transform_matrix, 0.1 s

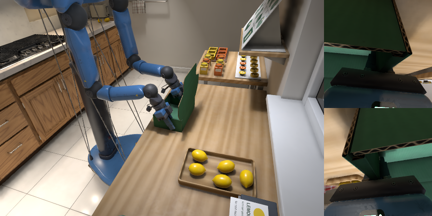R 504 -210 29, 49 -5 -87, 9 100 0, 14. L 526 31 28, 50 1 -87, 11 99 7, 16. Base. Camera 742 -1034 728, -28 78 -56, 95 29 -6
right matrix: -0.865 0.090 0.494 0.504 0.078 0.996 -0.045 -0.210 -0.496 -0.001 -0.868 0.029; gripper: 0.014
left matrix: -0.860 0.111 0.499 0.526 0.131 0.991 0.006 0.031 -0.494 0.071 -0.867 0.028; gripper: 0.016
base: 0.000 0.000 0.000

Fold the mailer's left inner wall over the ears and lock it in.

right matrix: -0.860 0.084 0.503 0.506 0.073 0.996 -0.042 -0.209 -0.504 0.000 -0.864 0.026; gripper: 0.010
left matrix: -0.854 0.092 0.512 0.527 0.156 0.984 0.084 0.032 -0.496 0.152 -0.855 0.008; gripper: 0.013
base: 0.000 0.000 0.001
